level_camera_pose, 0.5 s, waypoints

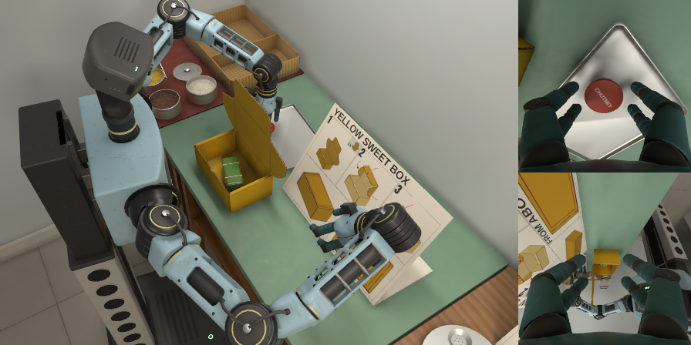R 154 852 577, -38 76 52, -81 0 -59, 50, tips 19 -33 131, 19 33 131, -19 33 131, -19 -33 131. L 22 1030 1090, 0 100 0, 36 0 93, 69, tips 19 43 131, 19 -43 131, -19 -43 132, -19 43 131. Base. Camera 1065, 0 76 65, 100 0 0
R538713394462576552419500441050t500500500i500500500m500500500r500500500 L505757522500600500536500593069t500500500i500500500m500500500r500500500 B500500500

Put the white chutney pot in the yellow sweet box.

L505761522500600500536500593068t500497500i500503500m500502500r500498500 B500501500
